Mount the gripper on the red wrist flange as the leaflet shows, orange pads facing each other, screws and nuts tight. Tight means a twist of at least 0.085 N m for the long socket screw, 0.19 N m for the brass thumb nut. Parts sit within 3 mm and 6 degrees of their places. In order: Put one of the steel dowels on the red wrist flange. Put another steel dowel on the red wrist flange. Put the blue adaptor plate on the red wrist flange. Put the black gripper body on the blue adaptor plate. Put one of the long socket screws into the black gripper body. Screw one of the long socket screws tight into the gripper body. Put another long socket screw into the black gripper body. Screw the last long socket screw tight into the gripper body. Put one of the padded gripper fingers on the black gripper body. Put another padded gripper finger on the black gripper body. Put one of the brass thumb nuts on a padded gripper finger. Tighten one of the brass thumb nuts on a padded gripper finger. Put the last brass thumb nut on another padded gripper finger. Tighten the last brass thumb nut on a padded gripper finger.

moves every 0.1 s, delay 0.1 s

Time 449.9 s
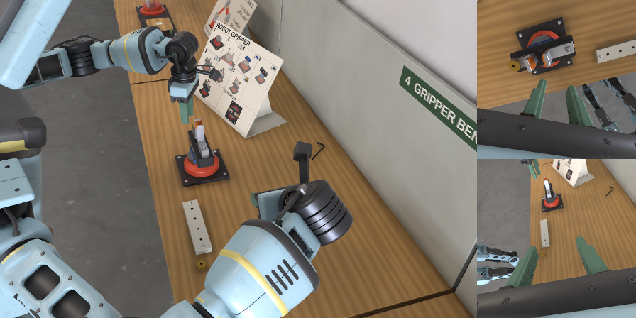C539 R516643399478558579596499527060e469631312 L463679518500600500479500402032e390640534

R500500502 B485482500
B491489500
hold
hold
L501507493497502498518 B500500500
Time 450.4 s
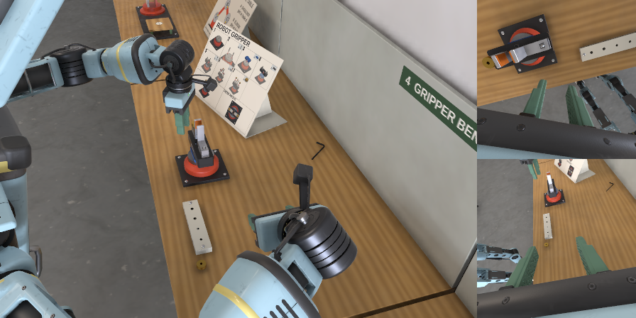C539 R515643388478557579596499527060e468631301 L462679507500600500479500402032e388640523

L503512480495504495500
L504518468493507492500
L505521463492508489500
L505525462491508488500
L505524462491509488500
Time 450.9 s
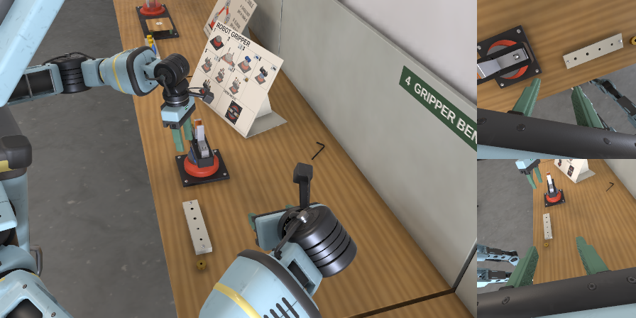C539 R515643388478558579596499527060e468631301 L464687495511599490469494405050e386648524

L505523460491509488500
L505523459492508487500
L505524460492508487500
L505523461492508487500
L505523461493508487500
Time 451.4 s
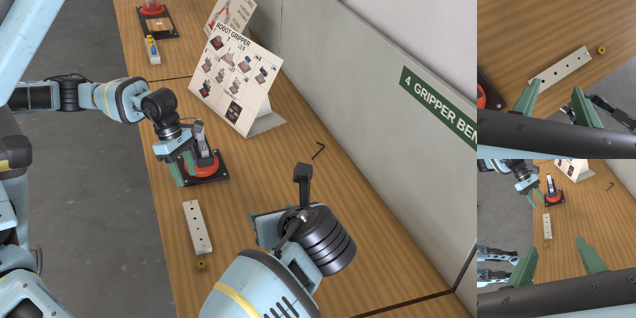C539 R515643388478558579596499527060e468631301 L467700474530591472452489413050e381662522

L505523460493508486500
L505523460493507485500
L504523461494507485500
L504521463494506486500
L504519466495505487500
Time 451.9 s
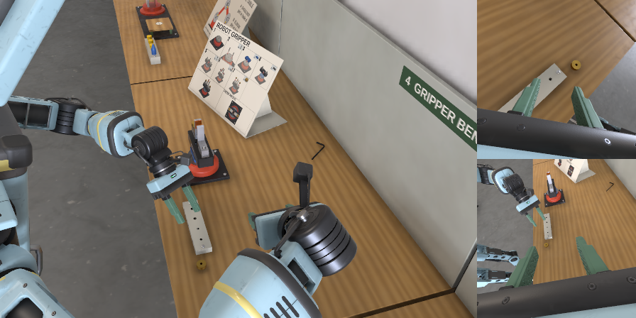C539 R515643388478558579596499527060e468631301 L470713452547576456437494422050e377677515

L503515474496504490500
L502510482497503493500
L501506491499502496500
hold
hold
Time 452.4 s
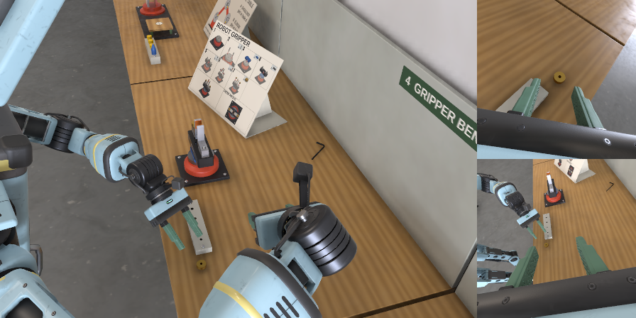C539 R515643388478558579596499527060e468631301 L472721439555565448431500427050e375686508

L504506494
L508513487
L510516484500499500500
L511515486
L509513488
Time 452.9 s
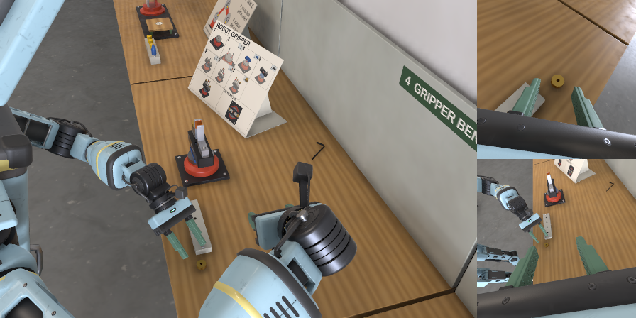C539 R515643388478558579596499527060e468631301 L475726434556565448432500427050e379688502

L508510491
L507509493
L506509494
L504506496
hold
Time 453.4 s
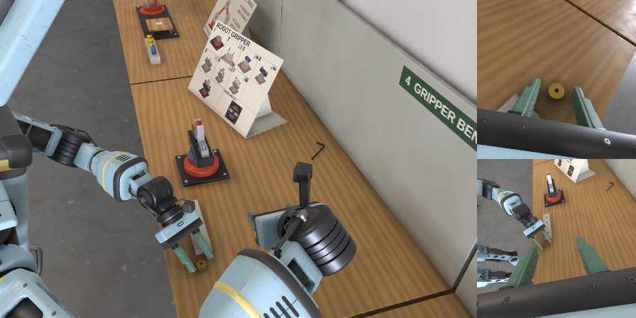C539 R515643388478558579596499527060e468631301 L479731430556565448432500427050e382689497

hold
hold
L500500500500500500460
L500500500500500500460
L500500500500500500460
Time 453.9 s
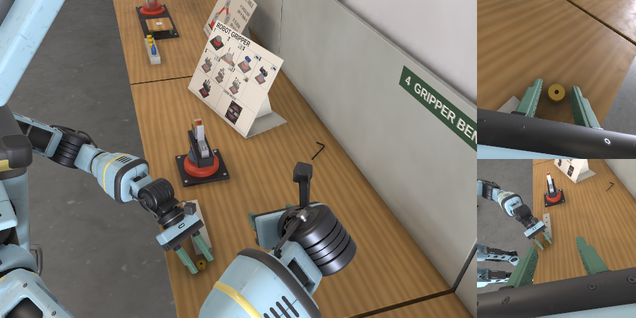C539 R515643388478558579596499527060e468631301 L479732430556565448432500427037e382689497

L500500500500500500470
hold
hold
L500494502500499500500
L500485506500496500500
L501476518500492500500
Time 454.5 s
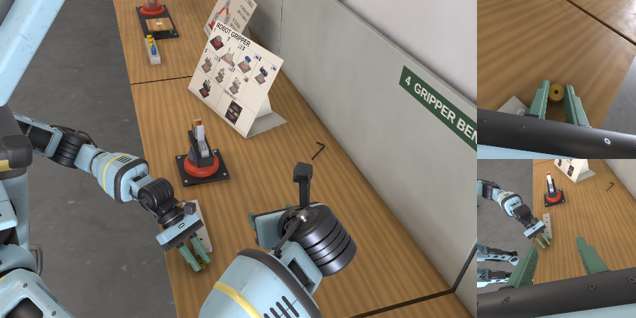C539 R515643388478558579596499527060e468631301 L479731430556565449432500426024e382689497

L501471532500487500500
L501468543500484500500
L500470547500483500500
L500471549500482500500
L500473550500482500500e488493519
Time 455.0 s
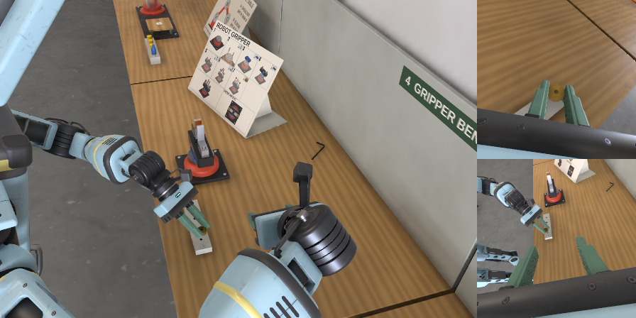C539 R515643388478558579596499527060e468631301 L479715448567565464452501412024e376688505

L500474551500483500500
L500475552500482500500
L499476552500482500500
L499478553500482500500
L499480554500482500500
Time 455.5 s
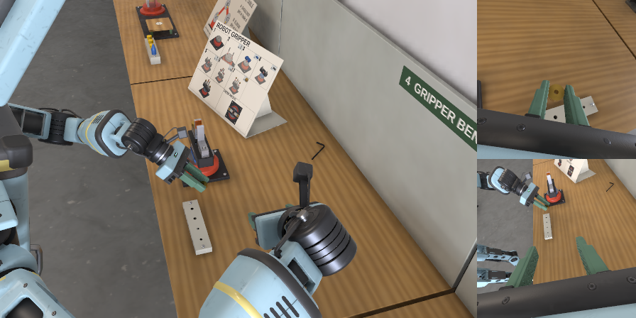C539 R515643388478558579596499527060e468631301 L479699479576564491488500401024e368683516

L498481555500482500500
L498485554501483500500
L498490553501483500500
L498498545500486500500
L499507533500489500500
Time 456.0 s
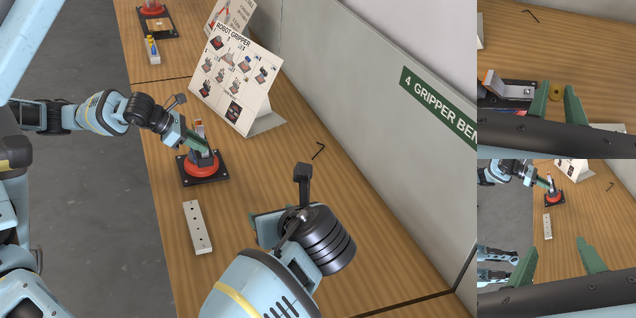C539 R515643388478558579596499527060e468631301 L477692506575564514518500402024e366680520

L499510518500493500500
L500505506
L500500501
hold
hold
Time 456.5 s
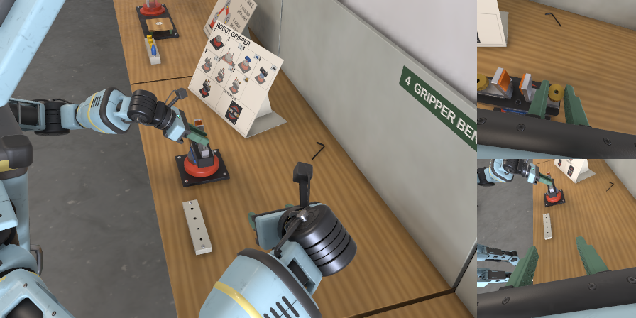C539 R515643388478558579596499527060e468631301 L477694516573564522529500404024e364681520

L500503499
L500505499e499499501
L500506499
L500505500
L500506500
L500505500
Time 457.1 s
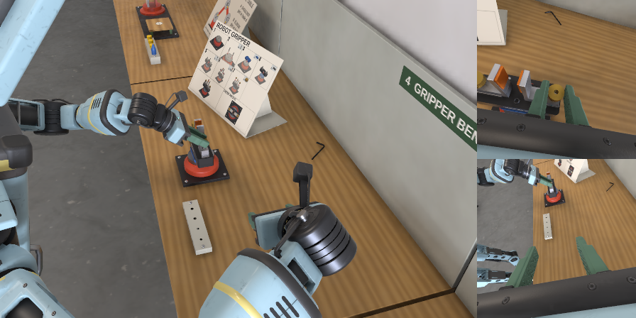C539 R515643388478558579596499527060e468631301 L477697516573564522529500404024e364681520

L500505500501500500500
L500505500
hold
hold
hold
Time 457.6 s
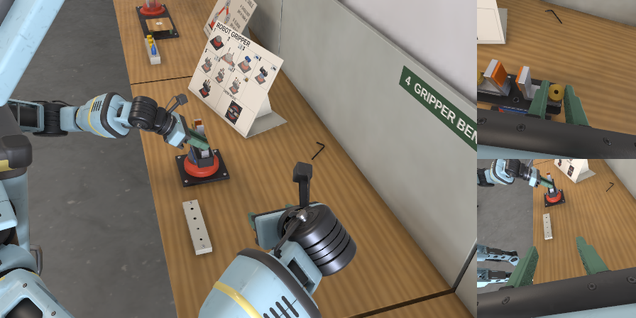C539 R515643388478558579596499527060e468631301 L477698516573564523529501404024e363682520

L500502500500500500510
L500502500500500500508
hold
hold
L500499500499500502500
L500499500498500506500
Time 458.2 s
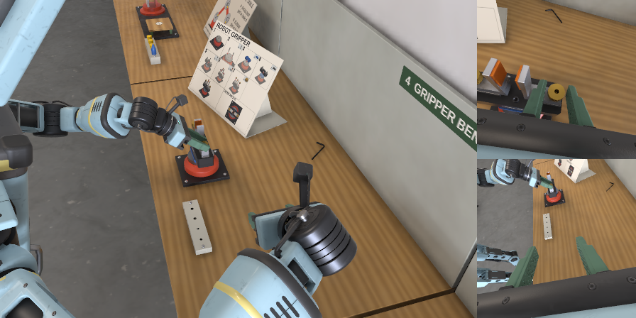C539 R515643388478558579596499527060e468631301 L477699516573564523529501404032e363682520

L500500500497500509500
L500500500496499513500
L499500500496500516500
L499499500496500516500
L498500500495500516500
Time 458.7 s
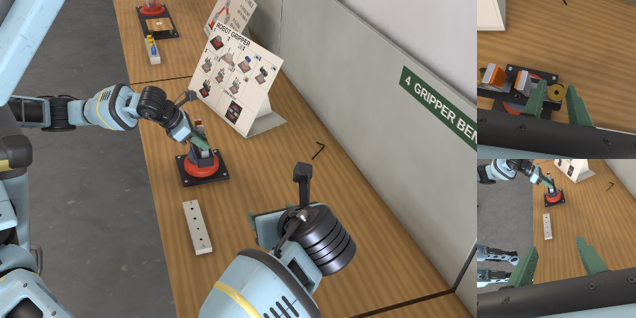C539 R515643388478558579596499527060e468631301 L477699515559578519529501404032e371676520

L499500499495500516500
L499501500495500516500
L498501499495500517500
L498501499496500517500
L499502500496500516500
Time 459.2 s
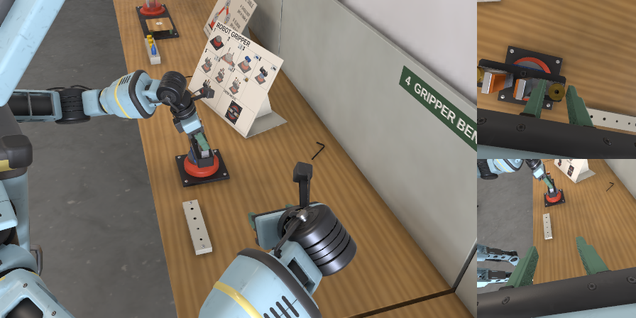C539 R515643388478558579596499527060e468631301 L476699515532594510529500404032e384667517

L499502500495500515500
L499502499496500514500
L499502499497500512500
L499501500498500509500
L499500500498491506500
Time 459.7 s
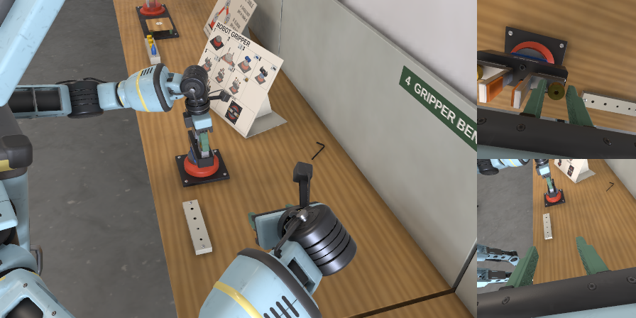C539 R515643388478558579596499527060e468631301 L475700515505600502529500404032e396658510

L500500500499476502500
L500500500500466500500
L500500500500463500500
L500500500500464500500
L500501500500463500500
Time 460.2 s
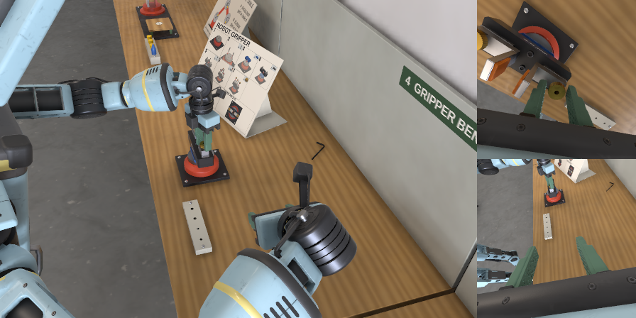C539 R515643388478558579596499527060e468631301 L475700514500600500573500431032e399657507

L500501500500471500500
L500500500500487500500
hold
hold
L500500500500500500468
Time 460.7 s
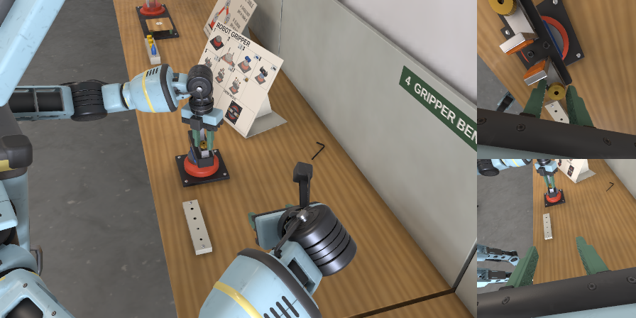C539 R515643388478558579596499527060e468631301 L475700514500600500591500459032e399657506

hold
hold
hold
L500500500500513500500
L500500500500534500500e500499500
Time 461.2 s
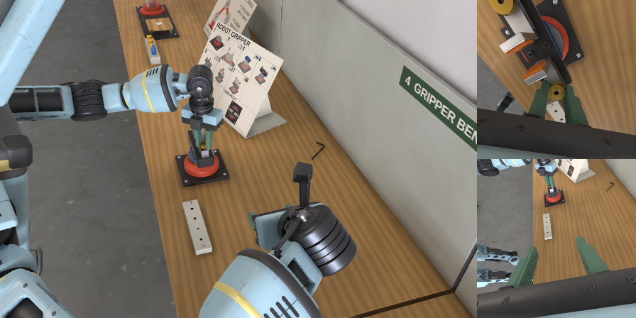C539 R515643388478558579596499527060e468631301 L475700514500600500591500459023e399657506

L500500500500549500500
L500500500500553500500
L500500500500554500500
L500500500500554500500
L500500500500554500500
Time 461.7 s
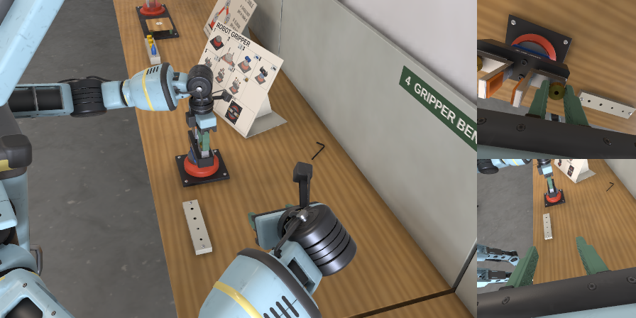C539 R515643388478558579596499527060e468631301 L475700514500600500529500404023e399655508

L500501500501554500500
L500501500501554500500
L500501500500554500500e499499502
L500501500500554500500
L500501500500554500500
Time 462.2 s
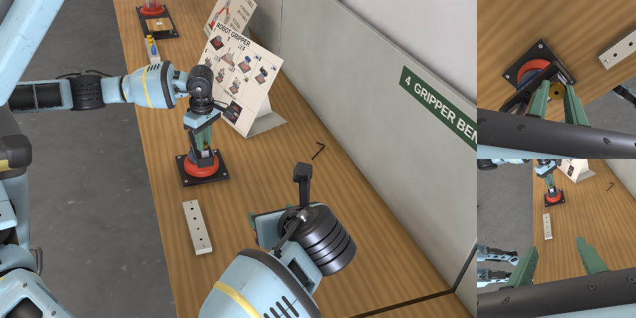C539 R515643388478558579596499527060e468631301 L475700514500600500433500425023e398653509

L500501500500553500500
L500501500500553500500
L500501500500554500500
L500501500500554500500
L500501500500554500500
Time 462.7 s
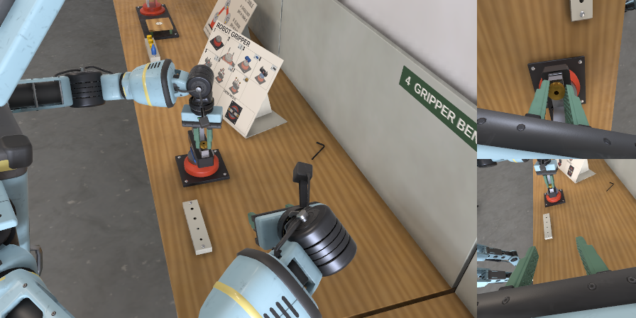C539 R515643388478558579596499527060e468631301 L475700514500600500402500518023e398650511

L500501500500554500500e499500501
L500501500500553500500
L500501500500554500500
L500501500500542500500
L500501500500519500500
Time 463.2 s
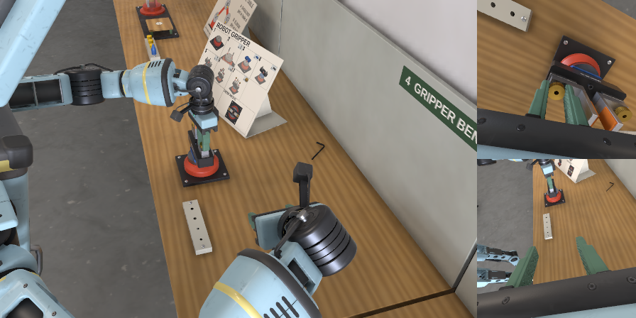C539 R515643388478558579596499527060e468632301 L475700515500600500465500594023e398648512

L500501500500505500500
hold
hold
L500501500500499500510
L500501500500499500509
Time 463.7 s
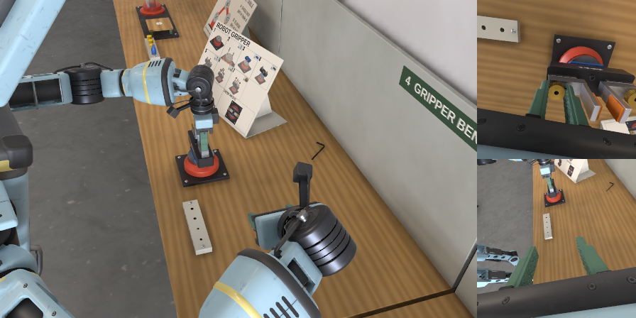C539 R515643388478558579596499527060e468632301 L475700515500600500482500598023e398648512

hold
hold
L500499500500487500500
L500500500500465500500
L500500500500451500500
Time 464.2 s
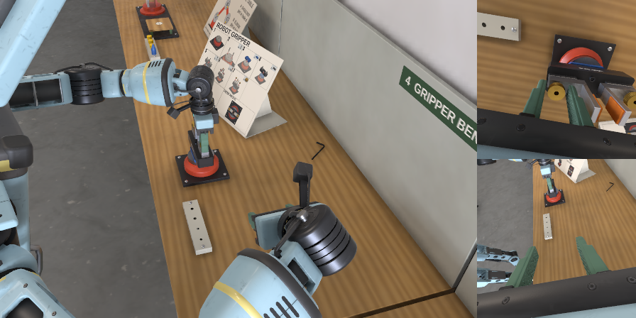C539 R515643388478558579596499527060e468632301 L475700515499600500466500594032e398648512

L500500500500447500500
L500500500500445500500
L500500500500446500500e500507497
L500500500500446500500
L500500499500445500500
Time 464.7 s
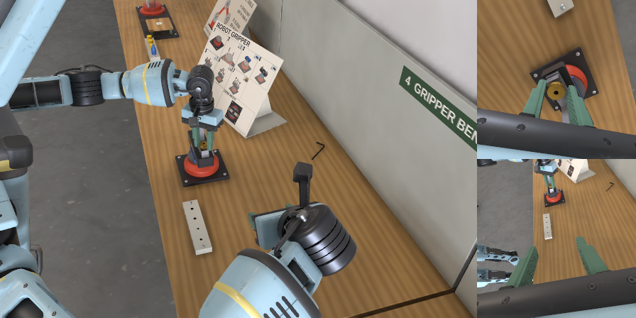C539 R515643388478558579596499527060e468632301 L475700515500600500405500531032e398650511

L501500500500445500500
L500501500500446500500
L500500500500446500500
L500500501500445500500
L500500500500445500500e500506496
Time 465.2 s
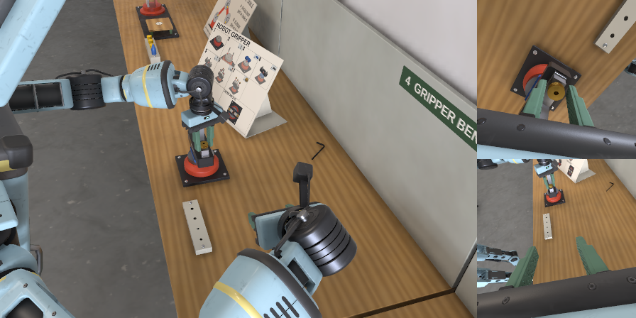C539 R515643388478558579596499527060e468632301 L475700514500600500433500426032e398652510

L500500500500446500500
L500500500500446500500
L500500500500445500500
L500500500500446500500
L500500500500446500500e502507494
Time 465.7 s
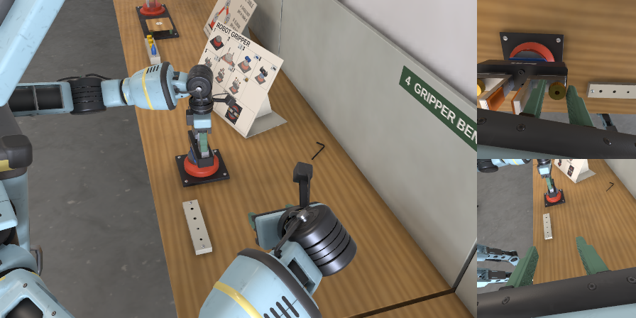C539 R515643388478558579596499527060e468631301 L475700515500600500520500402032e398655508

L500500500500445500500
L500500500500445500500
L500500500500445500500
L500500500500446501500
L500499500500446501500
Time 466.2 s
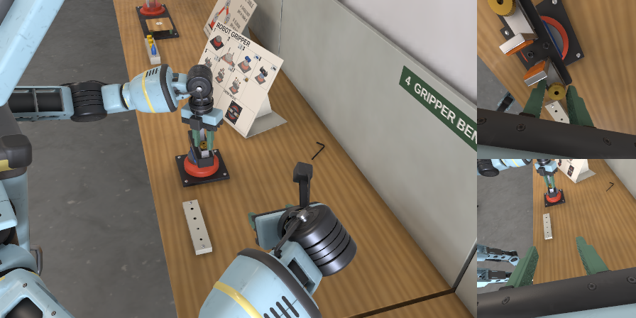C539 R515643388478558579596499527060e468631301 L475700515500600500595500468032e399658506

L500500500500446500500
L500500500500446500500e502508493
L500500500500446500500
L501500500500445500500
L501499500500445500500
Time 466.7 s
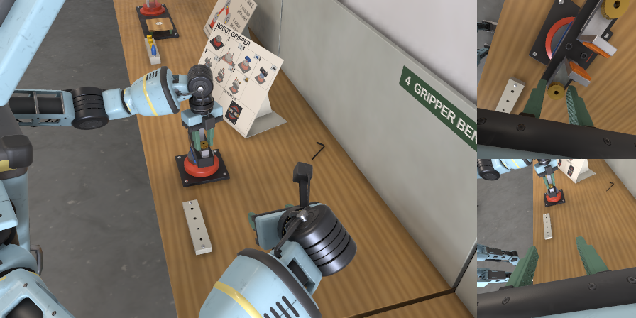C539 R515643388478558579596499527060e468632301 L475700514499600500576501565032e400661502

L499500500500458500500
L499500501500480500500
L500500500
L501500500
L501500500500501500468
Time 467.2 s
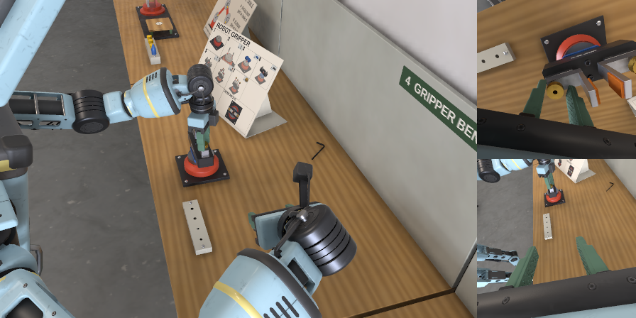C539 R515643388478558579596499527060e468631301 L475700515500600500526500597032e401662501

hold
hold
hold
L500500501501512500500
L500500501501534500500e495489514
